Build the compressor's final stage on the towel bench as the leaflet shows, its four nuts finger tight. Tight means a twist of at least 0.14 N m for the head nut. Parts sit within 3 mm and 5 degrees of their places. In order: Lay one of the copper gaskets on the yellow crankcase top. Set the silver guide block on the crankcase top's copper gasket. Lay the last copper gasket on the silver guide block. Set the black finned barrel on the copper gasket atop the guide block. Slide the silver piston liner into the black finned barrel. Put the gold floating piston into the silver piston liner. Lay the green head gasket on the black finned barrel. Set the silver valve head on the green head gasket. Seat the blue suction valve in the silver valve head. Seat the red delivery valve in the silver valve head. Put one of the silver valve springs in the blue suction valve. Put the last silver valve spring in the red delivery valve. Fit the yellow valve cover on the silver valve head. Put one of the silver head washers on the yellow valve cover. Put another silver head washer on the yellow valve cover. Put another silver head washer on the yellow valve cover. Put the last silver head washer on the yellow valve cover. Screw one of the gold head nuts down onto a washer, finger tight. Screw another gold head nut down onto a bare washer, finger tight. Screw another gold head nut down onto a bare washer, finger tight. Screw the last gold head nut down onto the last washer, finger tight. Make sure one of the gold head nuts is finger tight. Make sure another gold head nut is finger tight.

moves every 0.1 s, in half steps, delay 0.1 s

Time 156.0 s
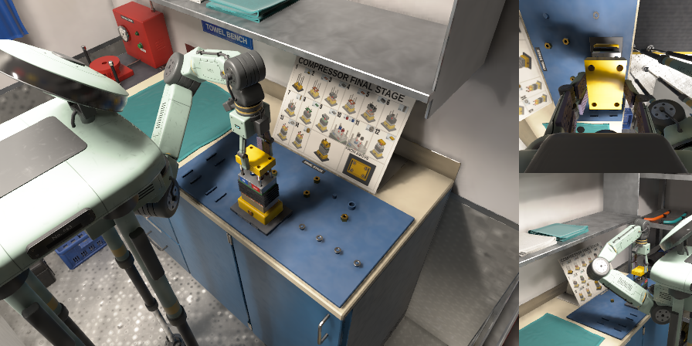C544 R483667438500600500430500429058e433642503

R499486498
hold
hold
hold
hold
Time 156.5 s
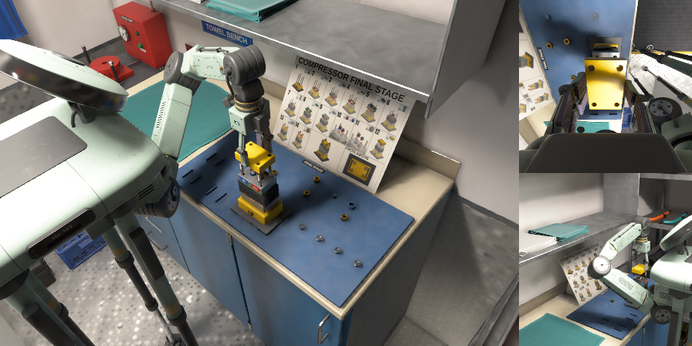C544 R482664438500600500430500429058e433642503

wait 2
R500506500
R501516497500498500500
R501516497
R499510498
R500508500
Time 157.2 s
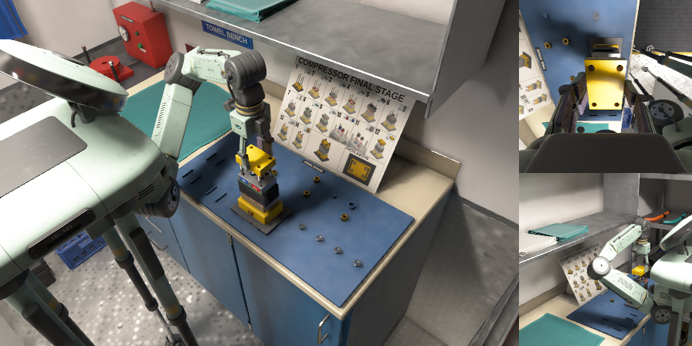C544 R483667437500600500431500428058e433643503

R500510500
R500510500
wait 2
R500500500
R500490500e494490495
